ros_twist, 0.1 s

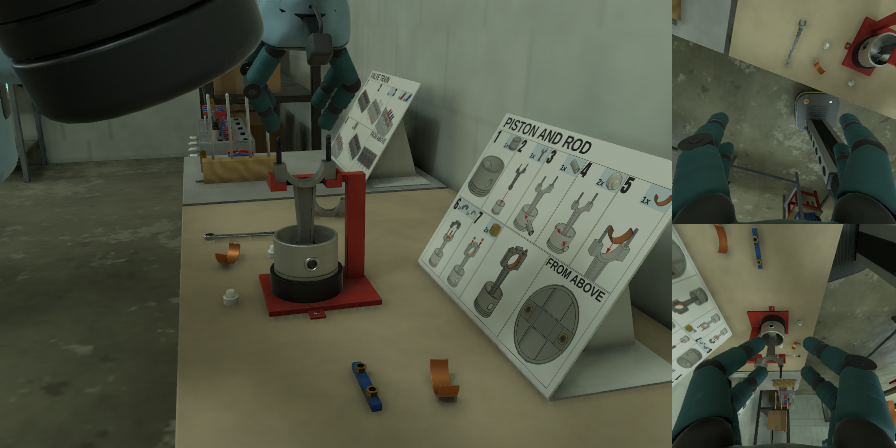R 374 -203 331, 16 44 -88, -94 34 0, 39, tips 19 -27 131, 19 28 131, -19 27 131, -19 -27 131. L 377 345 422, 0 0 -100, 0 -100 0, 112, tips 19 66 131, 19 -66 131, -19 -66 131, -19 66 131. Base. Camera 76 -741 416, 51 80 -33, 84 -54 0

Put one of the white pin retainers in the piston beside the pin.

right_twist: {linear: {x: 0.004, y: 0.138, z: -0.137}, angular: {x: 0.00, y: 0.00, z: 0.00}}
right_gripper: {position: 0.038}
right_thumb: {thumb_x: 0.000, thumb_y: 0.000, thumb_z: 0.000}
right_index: {index_x: 0.000, index_y: 0.000, index_z: 0.000}
right_middle: {middle_x: 0.000, middle_y: 0.000, middle_z: 0.000}
right_ring: {ring_x: 0.000, ring_y: 0.000, ring_z: 0.000}
left_twist: {linear: {x: 0.000, y: 0.000, z: 0.000}, angular: {x: 0.00, y: 0.00, z: 0.00}}
left_gripper: {position: 0.112}
left_thumb: {thumb_x: 0.000, thumb_y: 0.000, thumb_z: 0.000}
left_index: {index_x: 0.000, index_y: 0.000, index_z: 0.000}
left_middle: {middle_x: 0.000, middle_y: 0.000, middle_z: 0.000}
left_ring: {ring_x: 0.000, ring_y: 0.000, ring_z: 0.000}
cmd_vel: {linear: {x: 0.000, y: 0.000}, angular: {z: 0.00}}
